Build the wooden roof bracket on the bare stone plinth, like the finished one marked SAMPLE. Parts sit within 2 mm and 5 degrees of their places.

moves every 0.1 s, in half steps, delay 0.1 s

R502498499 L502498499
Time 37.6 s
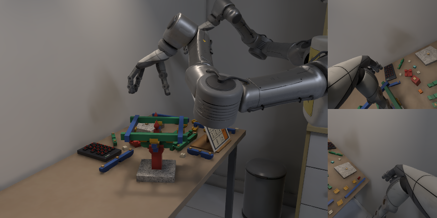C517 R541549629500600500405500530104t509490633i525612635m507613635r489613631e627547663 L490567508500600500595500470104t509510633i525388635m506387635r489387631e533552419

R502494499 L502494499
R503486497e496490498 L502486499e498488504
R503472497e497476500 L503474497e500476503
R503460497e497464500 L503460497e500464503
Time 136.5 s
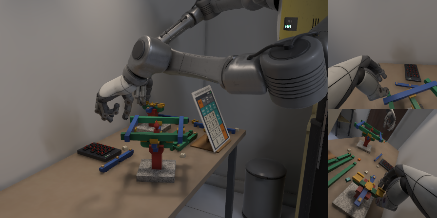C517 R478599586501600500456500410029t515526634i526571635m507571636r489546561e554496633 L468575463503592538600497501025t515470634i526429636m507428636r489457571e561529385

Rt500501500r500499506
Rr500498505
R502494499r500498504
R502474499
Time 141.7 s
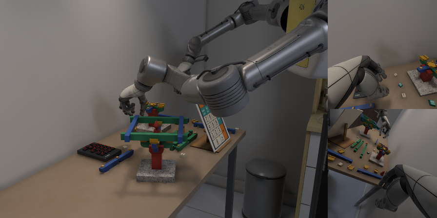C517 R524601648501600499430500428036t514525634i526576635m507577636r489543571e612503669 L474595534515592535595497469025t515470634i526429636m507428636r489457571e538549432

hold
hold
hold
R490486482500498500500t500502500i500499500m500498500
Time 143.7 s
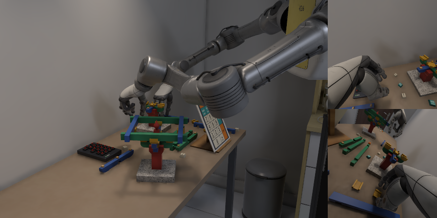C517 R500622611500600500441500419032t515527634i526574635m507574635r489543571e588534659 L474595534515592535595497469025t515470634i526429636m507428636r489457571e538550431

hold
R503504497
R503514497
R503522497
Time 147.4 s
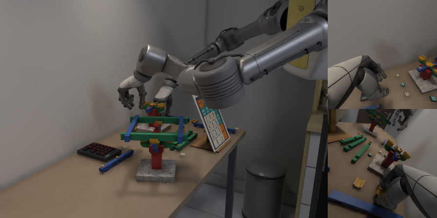C517 R500624611500600500442500419019t515532634i526567636m507567635r489547560e588536658 L474585530513595527593498463025t515470634i526429636m507428636r489457571e535543429

R502398499t501515496 L502422446475522513500e482418468
R502396496500504500500t500515496 L501428442476524515500e488420466
R498408491500514500500t500515496 L503430438479522515500
R496426485499524498500t500515496 L503450443482518512500
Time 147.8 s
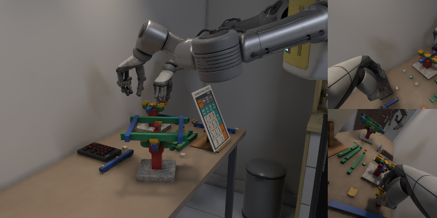C517 R500603611500600500440500420019t515532634i526567636m507567635r489547560e590524662 L474569518505600508586500448025t515470634i526429636m507428636r489457571e532527421

R492442478499532498500t500515496 L501484455488512507500
R490458472498536501500t500515496 L501504470494506502500
R488470466498538501500t500515496
R488478463500538500500t500515496
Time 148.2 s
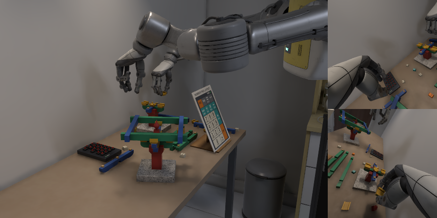C517 R498592606500600500422500437019t515532634i526567636m507567635r489547560e592519664 L474566509500600500582500442025t515470634i526429636m507428636r489457571e534520414

R488482463500540500500t500515496
R487486462498540501500t500515496
R485490460498538501500t500515496
R485492460500538500500t500515496
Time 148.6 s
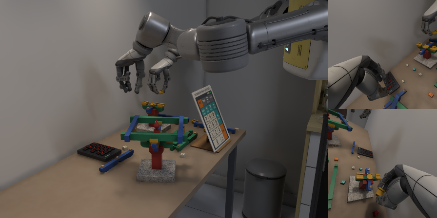C517 R494589599500600499407500462019t515532634i526567636m507567635r489547560e590527662 L474566510500600500582500442025t515470634i526429636m507428636r489457571e534520414

R487494462500538500500t500515496
R485496460501538502500t500515496
R485498460501538502500t500515496
R485498460500538500500t500515496
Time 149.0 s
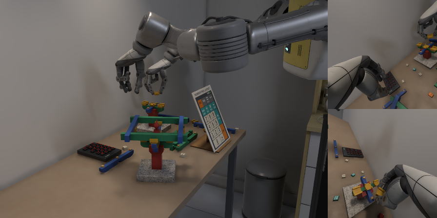C517 R491588591500600499400499490019t515532634i526567636m507567635r489547560e584538655 L474566510500600500582500442025t515470634i526429636m507428636r489457571e534520414

R487500459500538500500t500515496
R486502457500538500500t500515496
R486504457501538502500t500515496e448536444
R483508457501538502500t500514496
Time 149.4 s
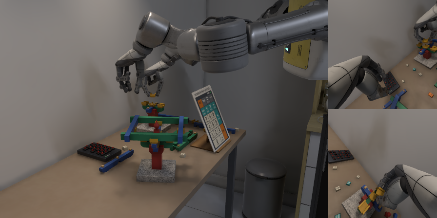C517 R487589582499600498402500519019t515532634i526567636m507567635r489547560e574548645 L474566510500600500582500442025t515470634i526429636m507428636r489457571e534520414

R483514457500536500500t500514496
R487522462500532500500t500515496
R493534472501522502500t500515496m500494498
R497530484501512502500t500515496i498492497
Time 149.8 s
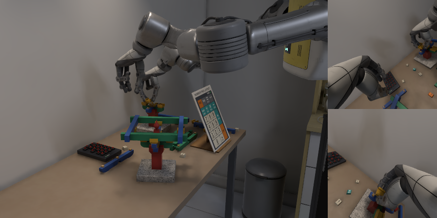C517 R484593574499600498410499543019t515532634i526567636m507567635r489547560e565556633 L473566510500600500582500442025t515470634i526429636m507428636r489457571e534520414

R501514494t500514496
Rt500514496
Rt499515496
Rt499515496
Rt499515496
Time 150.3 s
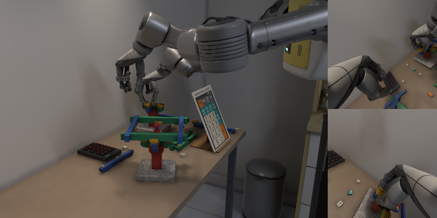C517 R483596573498600499411499546020t515531634i525567635m507567635r489547560e565559629 L474566510500600500582500442025t515470634i526429636m507428636r489457571e534520414

Rt499514496
R503500500t499514496
Rt499515496
Rt499515496
Rt499515496
Rt499514496
Rt499514496
R500500500502500499500t499515496
R499504498503500497500t499515496
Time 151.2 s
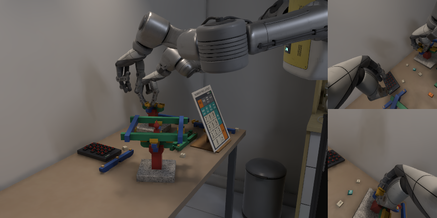C517 R483596573498600499411499546020t515531634i525567635m507567635r489547560e565559629 L474566510500600500582500442025t515470634i526429636m507428636r489457571e534520414

R500506497t499515496
R500504497t499514496m500493497
R502504499t498514496
R502506499t498514496
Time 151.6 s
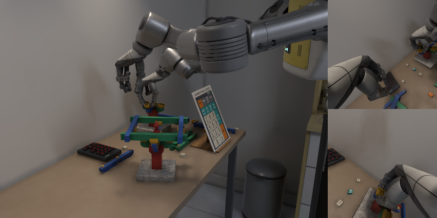C517 R483598573499600500411499546019t515531634i525567635m507567635r489547560e564559628 L474566510500600500582500442025t515470634i526429636m507428636r489457571e534520414

R503504500t498515496i500493498
R504502502t498515496m499494498
Rt498515496
Rt498515496
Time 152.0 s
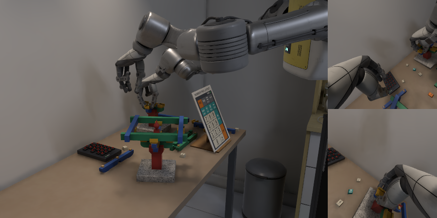C517 R483599573499600500411499546019t515531634i526567635m507567635r489547560e565560628 L474566510500600500582500442025t515470634i526429636m507428636r489457571e534520414

Rt498515496
Rt498515496
Rt499511497i499495499m500495498
Rt499504499i500498499m500498499
Rt500499500i500501500m500501500
hold
Rt500499500i500501500m500501500
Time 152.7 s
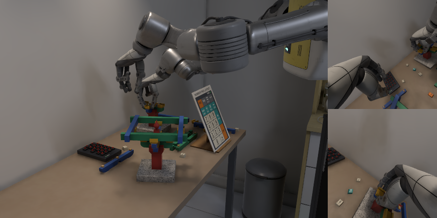C517 R483599573499600500411499546023t515529634i526568635m507569635r489547560e565560628 L474566510500600500582500442025t515470634i526429636m507428636r489457571e534520414

Ri500501500m500501500
Rt500497500i500503500m500503500
Rt499494500i500507500m500507500r500499503
Rt499493500i500509500m500509500r500499506
Rt499496500i499507500r500499506
Rr500499506
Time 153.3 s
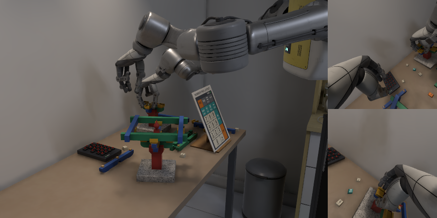C517 R483599573499600500411499546035t514524634i526575635m507575635r489546563e565560628 L474566510500600500582500442025t515470634i526429636m507428636r489457571e534520414

Rr500498505
R503492500
R505468503r500499502
R513446510e493474516
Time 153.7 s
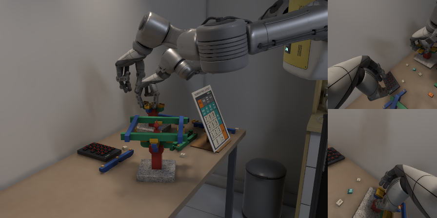C517 R483599573499600500411499546040t514523634i525578635m507578635r489544570e565559629 L474566510500600500582500442025t515470634i526429636m507428636r489457571e534520414

R540456532
R567478556
R581500570502498499500 L503498500
R581516573
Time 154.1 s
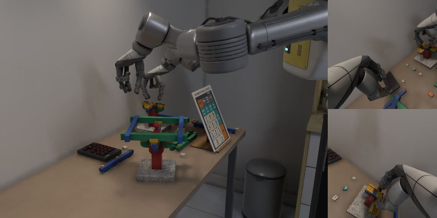C517 R493591582499600500411499546040t514523634i525578635m507579635r489543571e575555641 L473566509501600500582500442025t515470634i526429636m507428636r489457571e534520414

R579528570499498498500e588484562
R576538564e588480557
R567552556500498497500
R558568548
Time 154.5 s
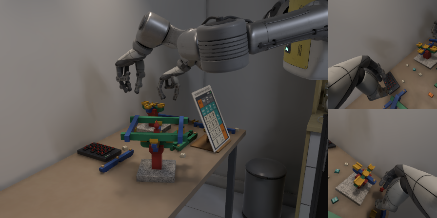C517 R507596595499600500411499545040t514523634i525578635m507579635r489543571e590552651 L473566510500600500582500442025t515470634i526429636m507428636r489457571e534520414

R537584532
R520590515
R508578504e517530486
R504556499
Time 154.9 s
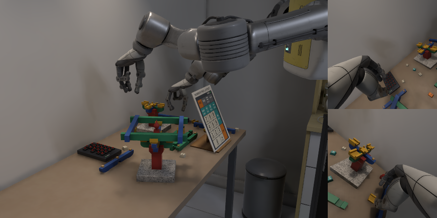C517 R516614603501600500410500544040t514523634i525578635m507579635r489543571e603556654 L474566510500600500582500442025t515470634i526429636m507428636r489457571e534520414

R502528499
hold
hold
hold
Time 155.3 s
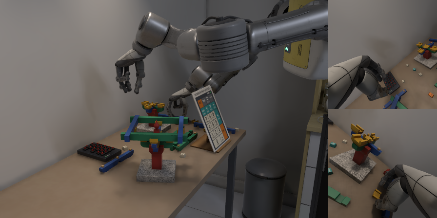C517 R516622603501600500410500544040t514523634i525578635m507579635r489543571e604559652 L473566510500600500582500442025t515470634i526429636m507428636r489457571e534520414

R502510499t500503500i500498500m500498500
R503522497t501506500i500495500m500495500
R503524497m500495500
R502518499t501505500i500495500m500495500
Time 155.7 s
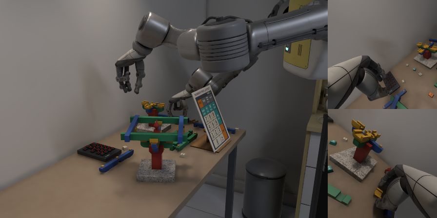C517 R516625603501600500410501544033t515527634i525575635m507575635r489543571e604560651 L473566510500600500582500442025t515470634i526429636m507428636r489457571e534520414

R502510499t501505500i500495500m500495500
Ri500495500m500495500
Rt501504500i500495500m500495500
Rt500500499i500495500m500494500
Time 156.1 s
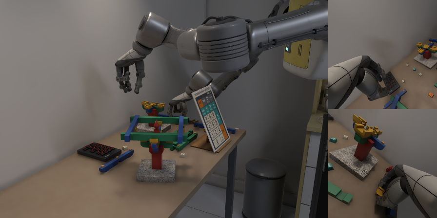C517 R516627603501600500410501544023t515531634i525570636m507570636r489543571e605561650 L473566510500600500582500442025t515470634i526429636m507428636r489457571e534520414

Rt500504499i500499499m500498499
Rt501510497i499497499m500497498r500500498
Rt502517496i499496498m500496497r500500497
Rt501516496i499494498m499494497r500500497
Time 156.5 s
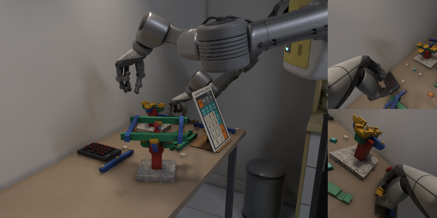C517 R516627603501600500410500544020t516533634i525569635m507569635r489544569e605561650 L473566510500600500582500442025t515470634i526429636m507428636r489457571e534520414

Rt501514496r500500497
R502494499t501513496i499493498m499493497r500500497
R500488497t501513496r500500497
R500462497t501513496r500501497
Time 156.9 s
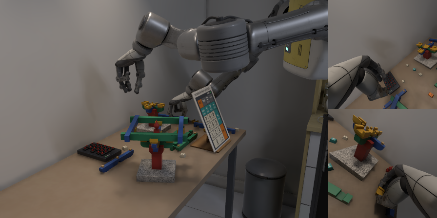C517 R516626603500600500410500544020t516533634i525569635m506569635r489544566e605561650 L473566510500600500582500442025t515470634i526429636m507428636r489457571e534520414

R496436495t501513496r500501497e482474515
R483416488t501513496r500501497e463468512
R466406481500502500500t501513496r500501497e447472502
R450408471t500513496e430480488
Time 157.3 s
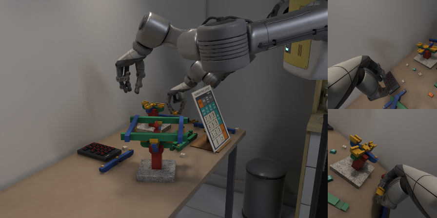C517 R513612602500600500410500544020t516533634i525569635m506568635r489545562e601557653 L474566510500600500582500442025t515470634i526429636m507428636r489457571e534520414

R438418466502502499500t500513496r500501499
R430428462500504497500t500513496r500501499
R431442464t500513497
R449474470t500513497
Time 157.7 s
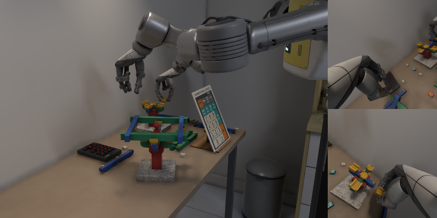C517 R499596595501600500411501547020t516533634i525569635m506568635r489546560e585553648 L473566510500600500582500442025t515470634i526429636m507428636r489457571e534520414

R471506480t500513496
R488512492501500502500t500513496m500494498
R497504497t500513496
Rt500513496
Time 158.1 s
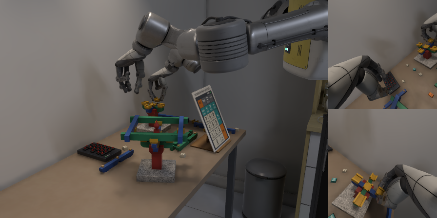C517 R493596591501600500412501547020t516533634i525569635m506569635r489546560e577555643 L473566510500600500582500442025t515470634i526429636m507428636r489457571e534520414

Rt500513496
Rt500513496
R503500500498500501500t500513496
R506504501498498504500t499513496
R506506501498498504500t499513496
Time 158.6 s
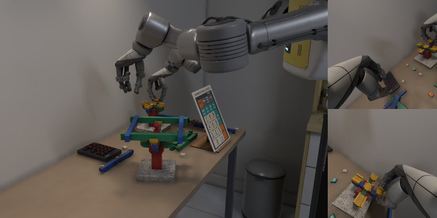C517 R493597591500600500411500546020t516533634i525569635m507569635r489546560e578555643 L473566510501600500582500442025t515470634i526429636m507428636r489457571e534520414

R504506502t499513496
R503506500t499513496
R503506500t499513496
R500504497t499513497
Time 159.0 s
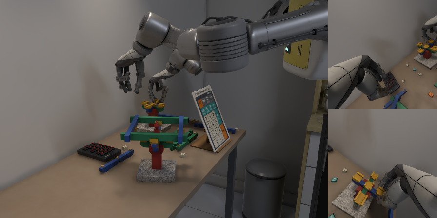C517 R493598592499600499411500546020t516533634i525569635m507569635r489546560e580556644 L473566510500600500582500442025t515470634i526429636m507428636r489457571e534520414

Rt499513497
R502498496t499513496
Rt499513496
Rt499513496
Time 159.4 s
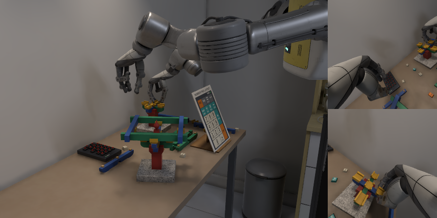C517 R493599591499600499411500546020t516533634i525569635m507569635r489546560e580556643 L473566510500600500582500442025t515470634i526429636m507428636r489457571e534520414

R502498499t499513496
Rt499510497i500495498m500495498
Rt500503499i500498499m500498499
Rt500499500i500501500m500501500
hold
Ri500501500m500501500
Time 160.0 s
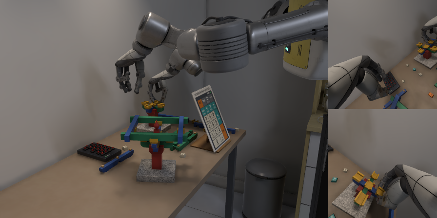C517 R493599591499600499411500546022t515532634i525569635m507569635r489546560e580556643 L473566510500600500582500442025t515470634i526429636m507428636r489457571e534520414

Rt500499500i500501500m500501500
Rt500497500i500503500m500503500
Rt499493500i500506500m500506500r500499503
Rt499495500r500498506
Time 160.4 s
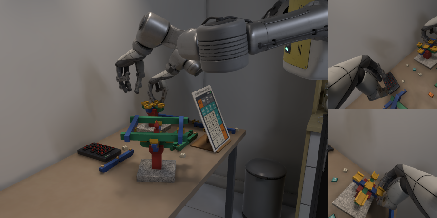C517 R493599591499600499411500546027t515529634i525572635m507572635r489546560e580556643 L473566510500600500582500442025t515470634i526429636m507428636r489457571e534520414

Rr500498508
R502494499r500498507
R502476499r500499505e490486503
R502458499r500500503e485478507
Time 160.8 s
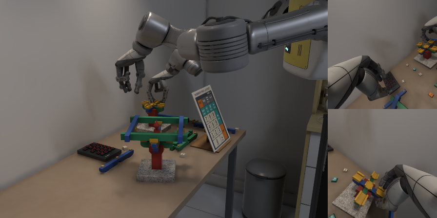C517 R493598591499600499411500546035t514525634i525576635m507576635r489544568e579556643 L473566510500600500582500442025t515470634i526429636m507428636r489457571e534520414

R502462499
R503476497
hold
hold
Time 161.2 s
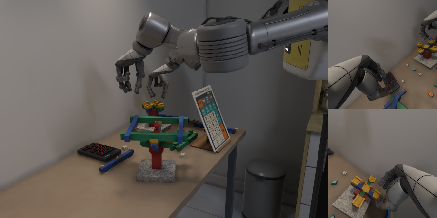C517 R493592591499600499411500546035t514525634i525576635m507576635r489544571e578553645 L473566510500600500582500442025t515470634i526429636m507428636r489457571e534520414

R502498499
hold
hold
Re506534479
Re514566460
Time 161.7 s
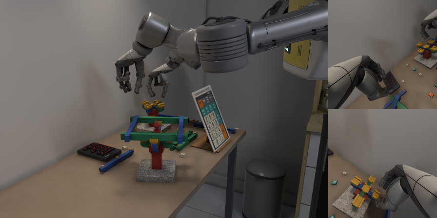C517 R493591591499600499411500546035t514525634i525576635m507576635r489544571e578552645 L473566510500600500582500442025t515470634i526429636m507428636r489457571e534520414

Re518578449
R502498499e516576440
Re515574433
Re511560439
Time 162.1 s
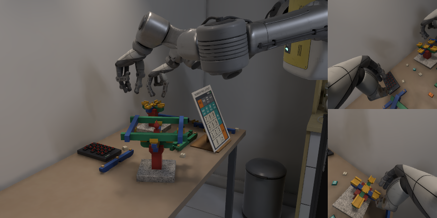C517 R493591591499600498411500546035t514525634i525576635m507576635r489544571e582567635 L473566510500600500582500442025t515470634i526429636m507428636r489457571e534520414

hold
hold
hold
R506470492500498500500t500501500m500499500
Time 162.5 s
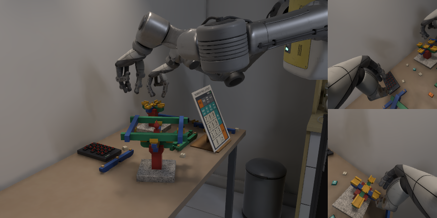C517 R493591591499600499411500546035t514525634i525576635m507576635r489544571e583575627 L473566509500600500582500442025t515470634i526429636m507428636r489457571e534520414

R510446484500494500500t501505500i500496500m500495500
R512452477498482501500t501508500i500493500m500492500
R517472473498468501500t501504500i500491500m500495500
R518488472497462500500t501504500i500496500m500495500
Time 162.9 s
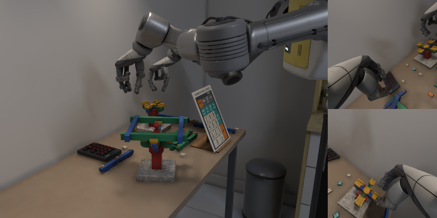C517 R495583587499600498407500537024t515531634i525571635m507571635r489544571e581573628 L473566509501600500582500442025t515470634i526429636m507428636r489457571e534520414

R518498472497462500500t500503500i500496500m500497500
R517506470497462500500m500497500
R515508472497462500500i500499500
R514510473496462501500t500506498i500497499m500496498r500500498
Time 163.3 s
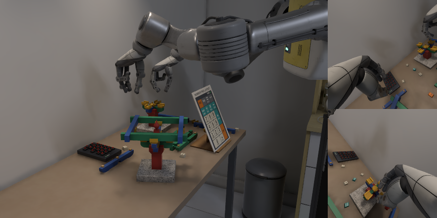C517 R498584581500600497400500505017t516534634i525566635m507567635r489544571e585571633 L473566510500600500582500442025t515470634i526429636m507428636r489457571e534520414

R515512474496462501500t500501500i500501500m500499500r500500501
R516512476497462500500t500504499i500498500m500498499r500500499
R514512476497462500500t500506498i499497499m500497499r500500497
R512512477496462498500t500498501i500500501m500502501r500500501
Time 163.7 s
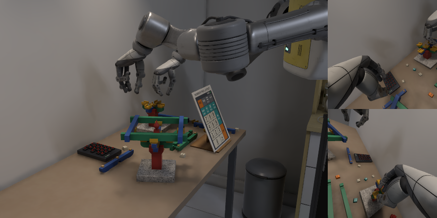C517 R501586576501600495402500480012t516537633i525565635m507564634r489544570e588570636 L473566510500600500582500442025t515470634i526429636m507428636r489457571e534520414

R512512477496462498500
R513512479497462500500m500503501
R513512479497462500500i500501500
R512512477496462498500
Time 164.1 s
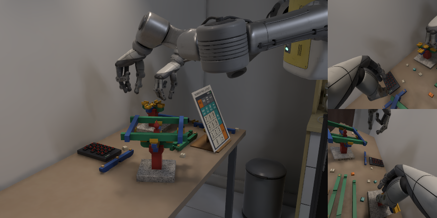C517 R504590570504600494414500450015t516535634i525566636m507566635r489544572e588566640 L473566510500600500582500442025t515470634i526429636m507428636r489457571e534520414

R511512478496464498500
R512512480497464500500
R513512479499462498500
R512510477497462497500
